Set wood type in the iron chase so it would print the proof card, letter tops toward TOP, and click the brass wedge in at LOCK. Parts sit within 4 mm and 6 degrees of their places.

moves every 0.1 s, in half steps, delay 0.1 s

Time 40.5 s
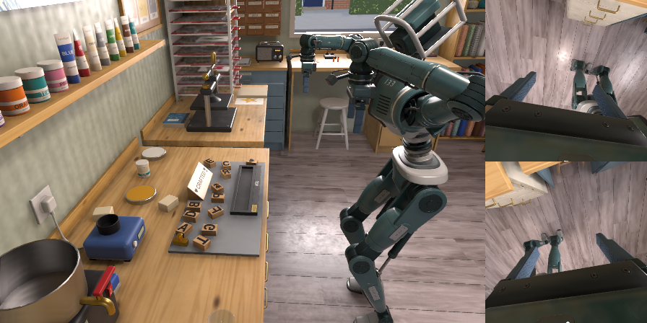C528 R577620659500600501514499599110e641577697 L584602498500600501514499599110e631563442

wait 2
B501503500
B502506501
B504509502
B505511502
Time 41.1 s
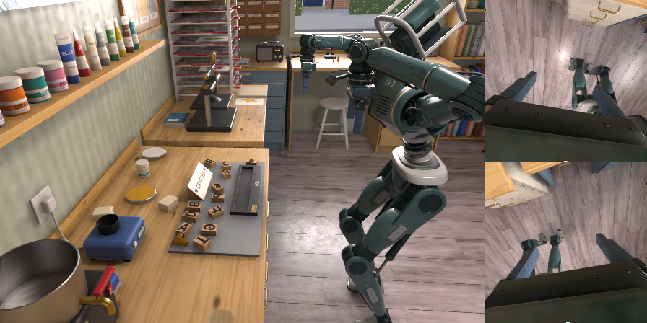C528 R575620657500600500513500599110e639577695 L583602496500600501514499599110e630563440

B506514502
B507516502
B508519503
B509522503
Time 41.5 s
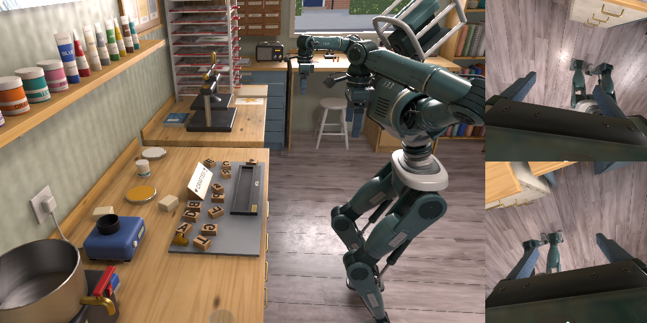C528 R571620650500600500513500599110e634577688 L579602489500600501513499599110e627563434

B510524503
B511526504
B512528504
B513530505
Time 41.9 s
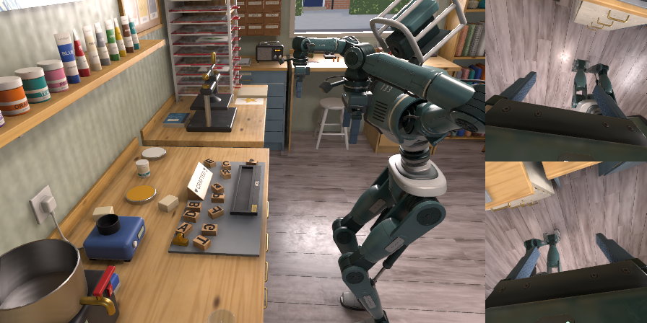C528 R564620639500600500512500599110e627577678 L574602478500600501512499599110e623563423

B513532505
B514533505
B515535505
B515536505
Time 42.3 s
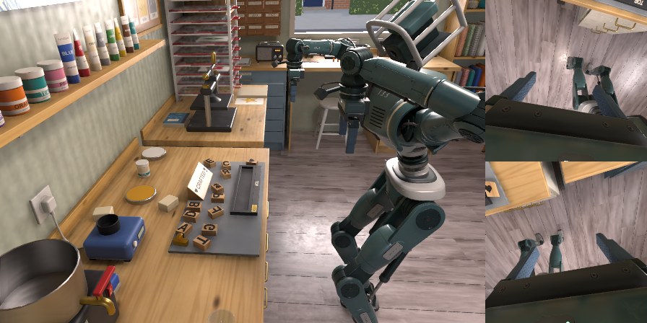C528 R555620624500600500510499599110e617577664 L567602463500600501510499599110e617563409

B516538506
B516539506
B517539506
B517539506
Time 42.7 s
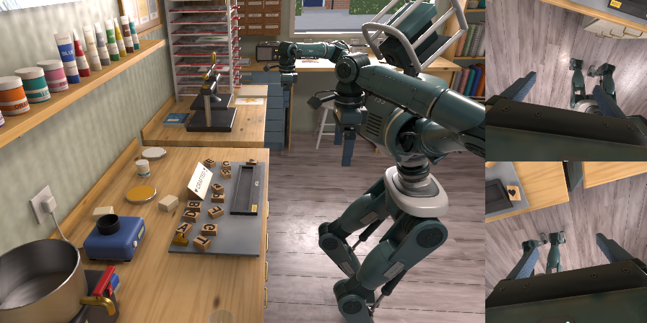C528 R544620606500600501508499600110e606577648 L560602446500600501509499600110e611563393

B517540506
B516541506
B517541506
B517540506
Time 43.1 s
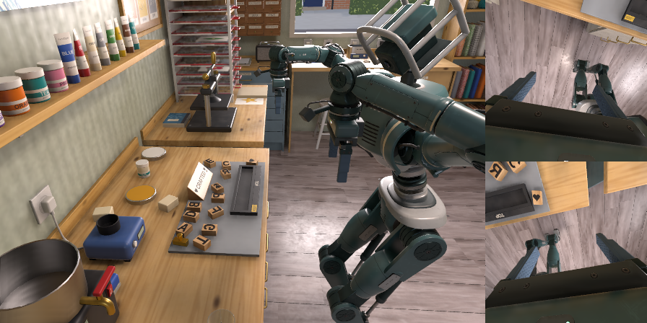C528 R534620588500600501506499600110e595577630 L553602428500600501507499600110e604563375

B517540506
B516539506
B516538505
B516537505
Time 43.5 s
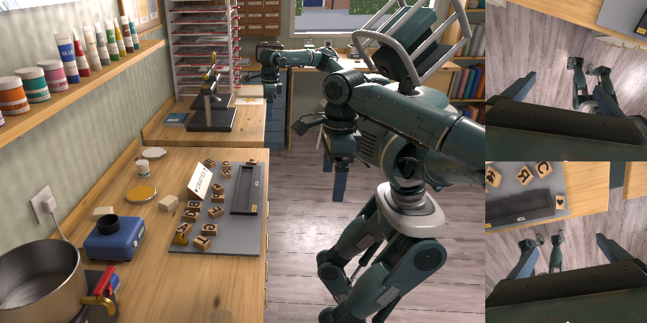C528 R524620570500600501505499600110e585577613 L546602410500600501505499600110e598563359

B515536505
B515535506
B514534505
B513532505
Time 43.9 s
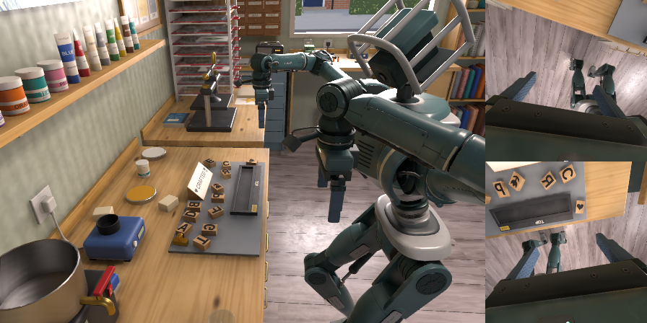C528 R516620554500600501503499600110e576577598 L540602394500600501504499600110e593563343

B512530504
B512528504
B511526504
B510523504
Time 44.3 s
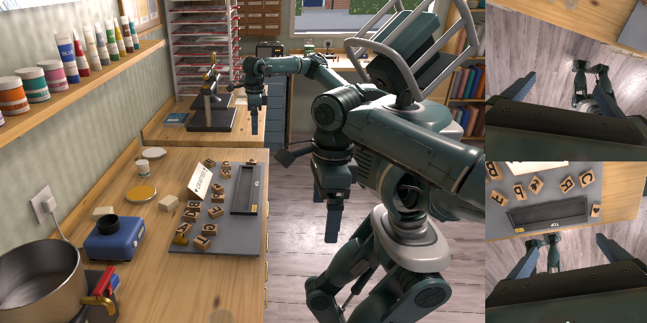C528 R509620540500600501502499600110e568577585 L535602381500600501502499600110e589563331

B509521503
B508519503
B507516502
B506513502
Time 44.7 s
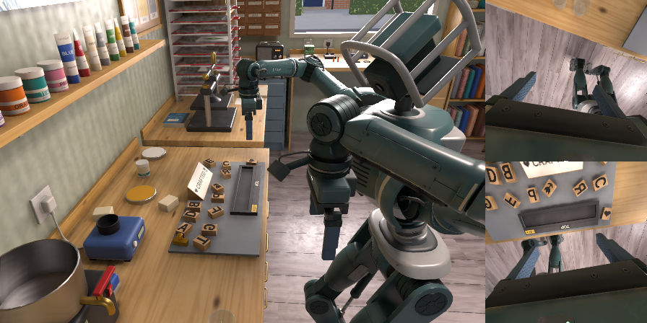C528 R505620531500600501501499600110e564577577 L532602372500600501502499600110e586563323

B505511502
B503509501
B502506501
hold
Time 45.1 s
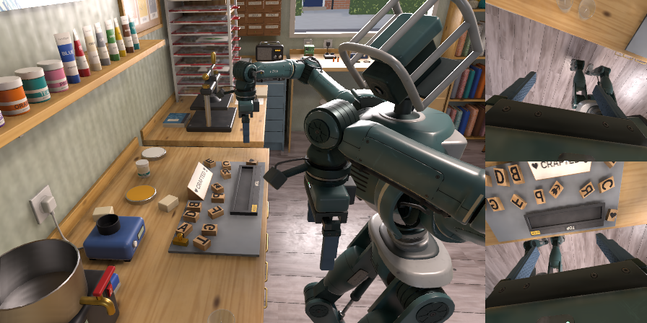C528 R503620527500600501501499600110e562577573 L531602368500600501501499600110e585563319

hold
hold
hold
hold
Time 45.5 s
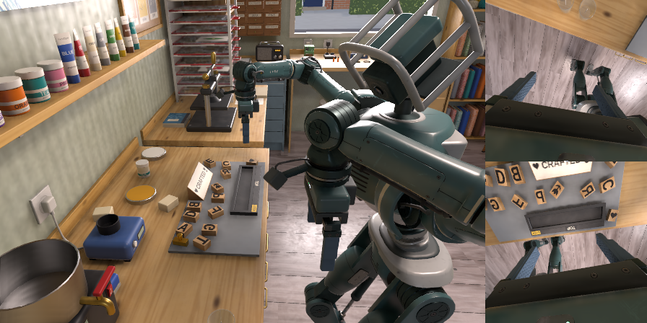C528 R503620527500600501501499600110e561577573 L531602368500600501501499600110e585563319

R500502500 L500502500
R500512500e500512500 L500512500e500512500
R500528500e500528500 L500528500e500528500
R500542500e500540500 L500542500e500542500
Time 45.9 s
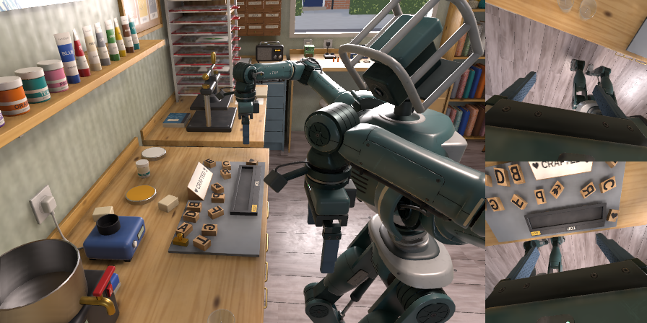C528 R503623527500600501501499600110e561580573 L531605368500600501501499600110e585566319

R500552500e500546500 L500552500e499548499
R500552500e500548500 L500552500e499548499
R500548500e500546500 L500546500e499546499
R500540500e500542500 L500542500e500542500
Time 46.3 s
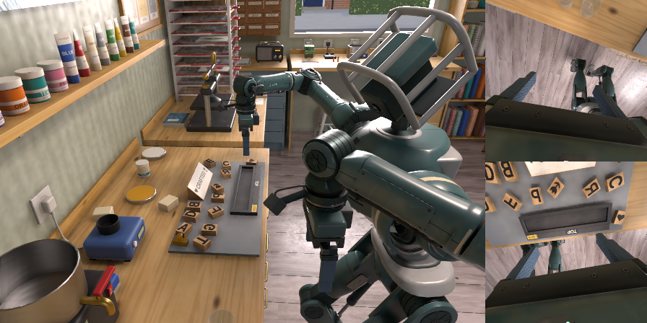C528 R503634527500600501501499600110e561590573 L531616368500600501501499600110e585576318

R500538500e500540500 L500538500e500540500
R500530500e499536499 L500530500e501534504
Re499522499 Le501520504
L500502500
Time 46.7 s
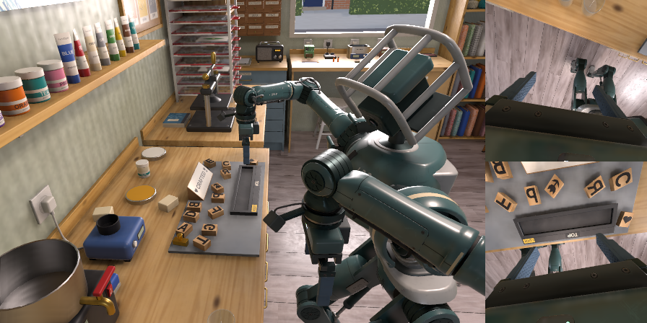C528 R503640527500600501501499600110e561597573 L531622368500600501501499600110e585583319

hold
R500502500
hold
R500502500500500500460
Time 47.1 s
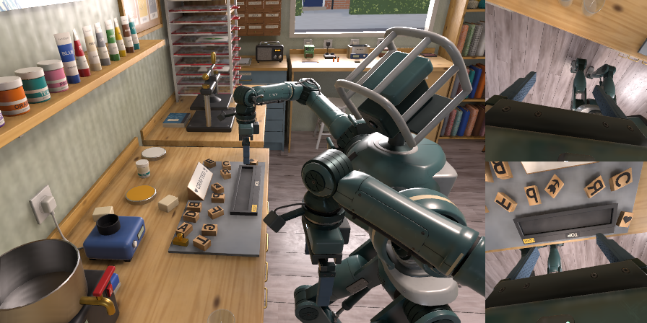C528 R503640527500600501501499600110e561597573 L531622368500600501501499600110e585583319

R497504500500508500460
R494506500500518500460
R484512498500542500460
R475520500500568500500
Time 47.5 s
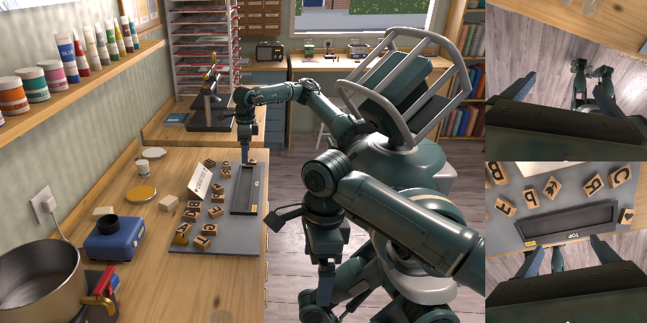C528 R501641527500600501516499599080e560597572 L531622368500600501501499600110e585583319

R469524500499588499500
R466526499499596501500e480492488
R466528499500598500500e479490487
R465528501500600500500e478492486
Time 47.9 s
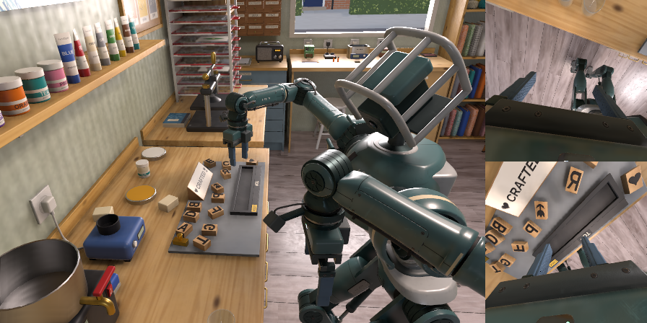C528 R494647526500600500575500566058e556596570 L531622368500600501501499600110e585583319

R465528501500600500500e478494486
R465528498500598500500e476492484
R465528498500598500500
R466528499501600501500
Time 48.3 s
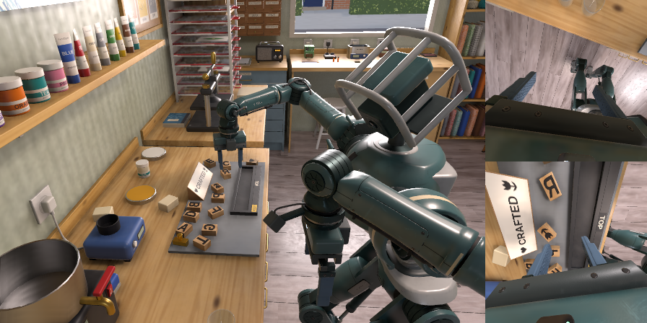C528 R486653526501600500600499499058e550594566 L531622368500600501501499600110e585583319

R466526499501600501500
R466526499500598500500
R469524500500588500500e476496481
R473522498500576500500e480494483
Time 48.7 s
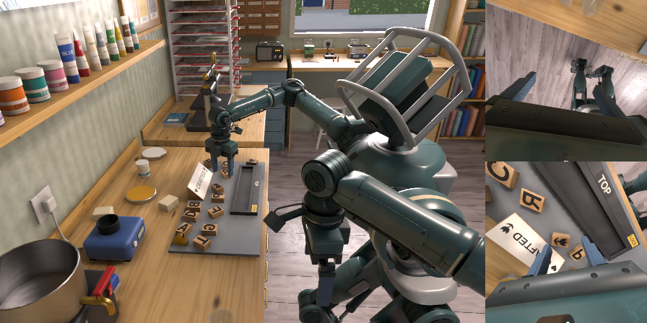C528 R479659526501600500575500434058e545594562 L531622368500600501501499600110e585583319

R483518500499550501500
R492516500500526500500
R497510500
R500504500
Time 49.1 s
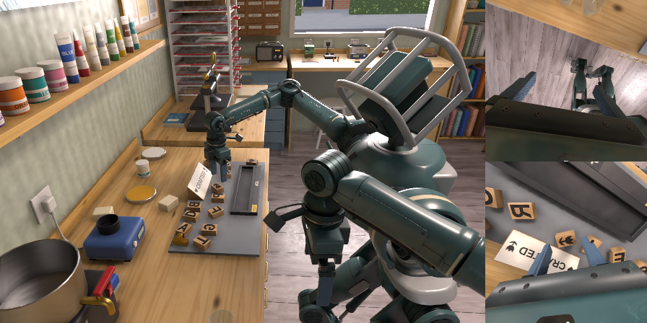C528 R477662526501600500557500418058e542594561 L531622368500600501501499600110e585583319

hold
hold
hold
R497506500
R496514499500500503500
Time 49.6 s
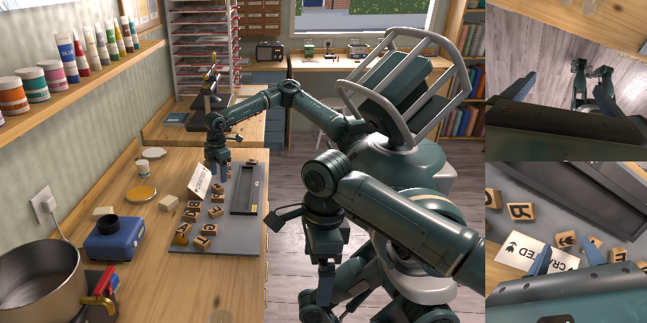C528 R477662526501600500557500418058e542595561 L531622368500600501501499600110e585583319

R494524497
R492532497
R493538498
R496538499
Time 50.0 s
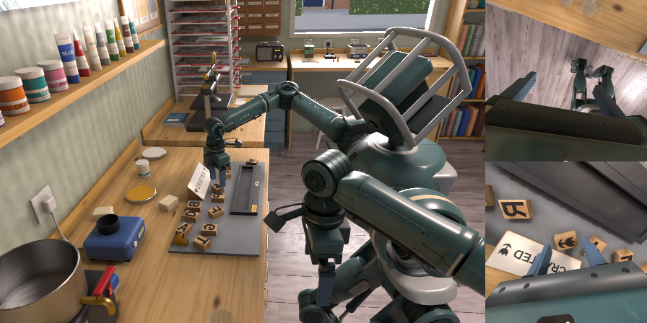C528 R475669525499600500557500418058e541597560 L531622368500600501501499600110e585583319

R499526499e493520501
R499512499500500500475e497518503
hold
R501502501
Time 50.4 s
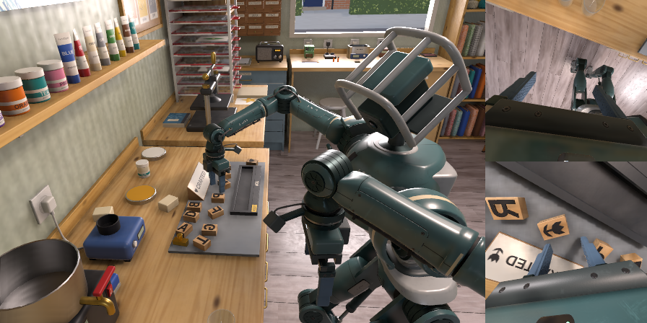C528 R475673525500600500557500418046e540600560 L531622368500600501501499600110e585583319

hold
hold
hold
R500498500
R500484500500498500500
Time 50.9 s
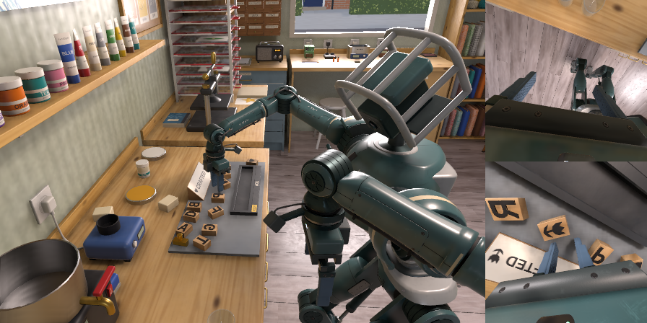C528 R475672525500600500557500418033e540600561 L531622368500600501501499600110e585583319

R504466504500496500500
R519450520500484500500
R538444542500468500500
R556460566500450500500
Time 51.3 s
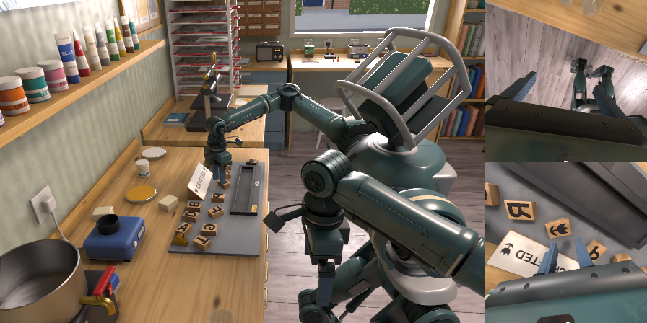C528 R479663530499600500567500426033e546598565 L531622368500600501501499600110e585583319

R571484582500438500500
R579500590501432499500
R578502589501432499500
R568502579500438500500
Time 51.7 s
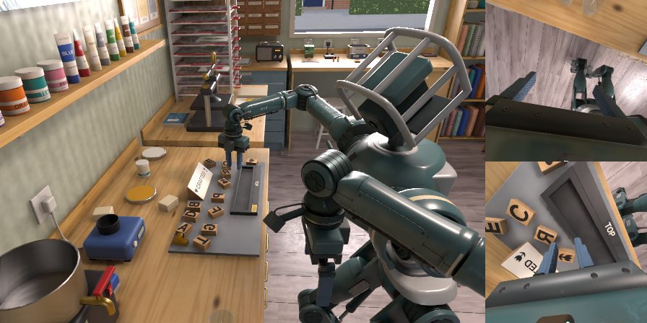C528 R495661548499600500594501465033e566605576 L531622368500600501501499600110e585583319

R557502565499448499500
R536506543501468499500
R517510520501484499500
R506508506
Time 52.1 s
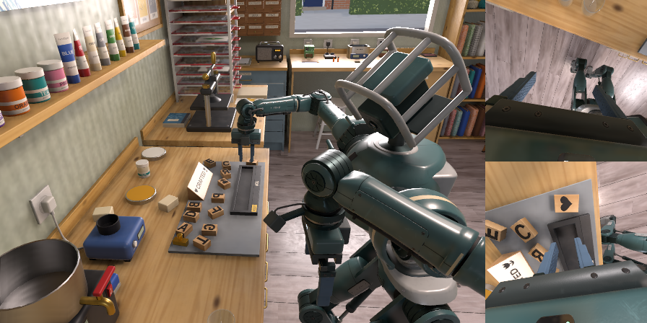C528 R503662558499600500600501490033e576611579 L531622368500600501501499600110e585583319

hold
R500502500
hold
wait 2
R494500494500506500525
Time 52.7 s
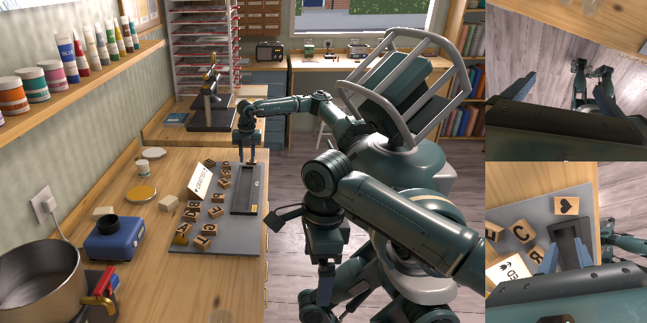C528 R503663558500600500600500491033e576611579 L531622368500600501501499600110e585583319

R485502484500516500500
R465502461500536500500e458472488
R444500440500556500500e430456476
R430498425500572500500
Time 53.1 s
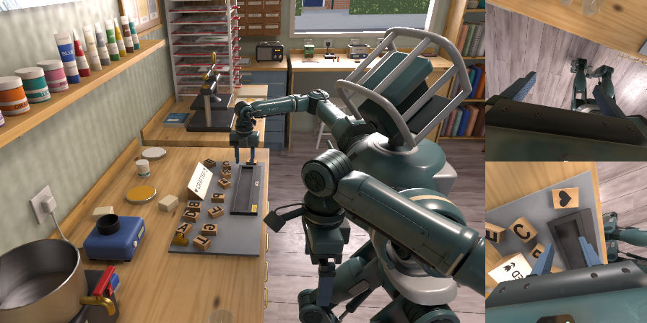C528 R498663553500600500596500472057e567606577 L531622368500600500501500600110e585583319

R426502421500578500500
R432502427500572500500
R446500438500558500500
R467504463499536501500
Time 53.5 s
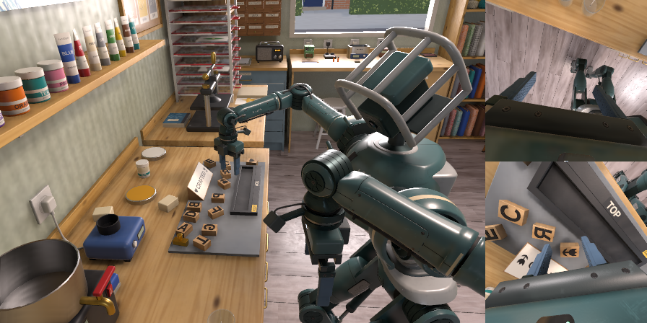C528 R484663536501600500569500427058e550599568 L531622368500600501501499600110e585583319

R485510484499518501500
hold
hold
hold
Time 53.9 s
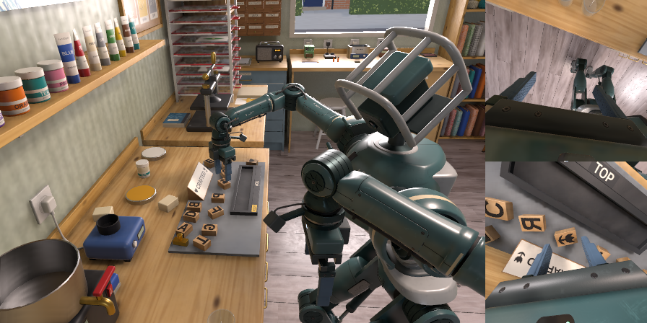C528 R480665533500600500559500419058e548600566 L531622368500600501501499600110e585583319

R500502500
hold
hold
hold
R501510501
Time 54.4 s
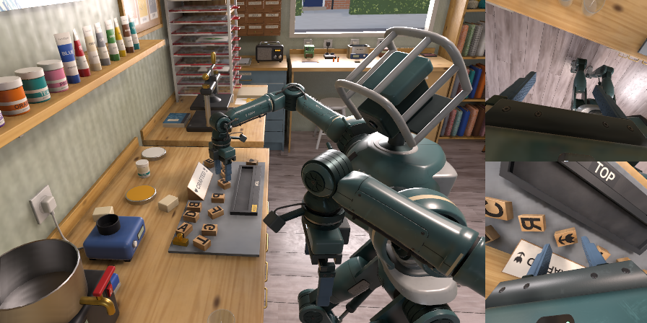C528 R480665533500600500559500420058e548600566 L531622368500600501501499600110e585583319

R501522501
R503532500501498501500
R501536499
R501526499
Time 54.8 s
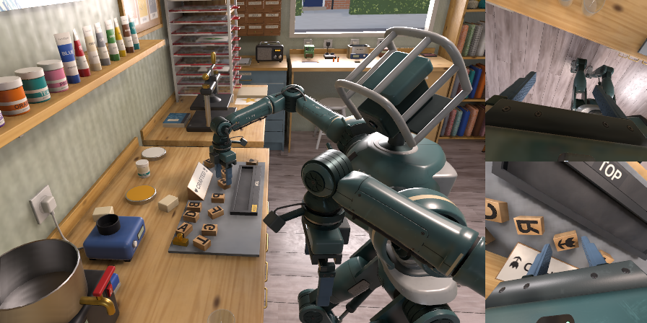C528 R481671533499600500560500420058e547602567 L531622368500600501501499600110e585583319

R500512500500500500475
hold
R499500501
hold
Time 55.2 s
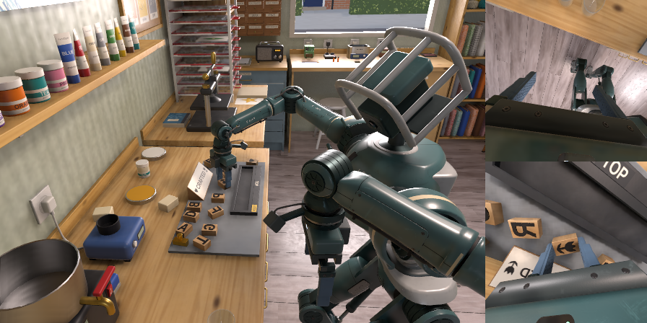C528 R481672533499600500560500420044e547602567 L531622368500600501501499600110e585583319

R500498500
R501482501e501488499
R506464506500494500500
R524448524500476500500
